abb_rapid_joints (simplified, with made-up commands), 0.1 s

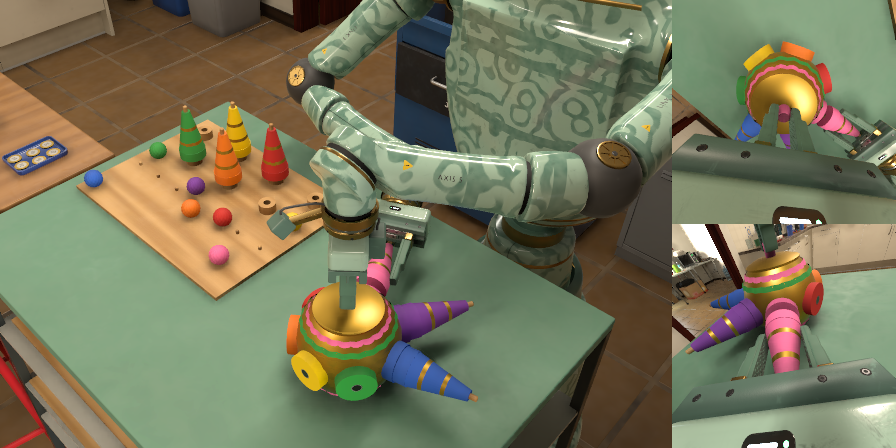R joints 44 36 -88 120 -16 -72 -75, 448 -33 925, 88 40 -26, 41 -91 1, 46. L joints 88 3 -75 56 114 -118 42, 574 23 1015, 2 -1 -100, -75 -66 -1, 16. Torso joints 355. Base. Camera 1050 468 1700, -54 -53 -65, -69 72 -2
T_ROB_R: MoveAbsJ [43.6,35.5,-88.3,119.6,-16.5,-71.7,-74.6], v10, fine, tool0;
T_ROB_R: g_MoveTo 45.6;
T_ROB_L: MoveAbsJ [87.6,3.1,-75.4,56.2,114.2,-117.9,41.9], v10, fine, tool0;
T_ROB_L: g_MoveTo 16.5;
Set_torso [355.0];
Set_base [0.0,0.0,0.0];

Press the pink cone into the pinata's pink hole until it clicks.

T_ROB_R: MoveAbsJ [45.1,34.4,-88.3,117.8,-15.2,-70.8,-74.7], v80, fine, tool0;
T_ROB_R: g_MoveTo 42.7;
T_ROB_L: MoveAbsJ [86.6,2.8,-75.7,55.5,113.3,-117.1,41.1], v60, fine, tool0;
T_ROB_L: g_MoveTo 0.0;
Set_base [-0.1,0.0,0.0];
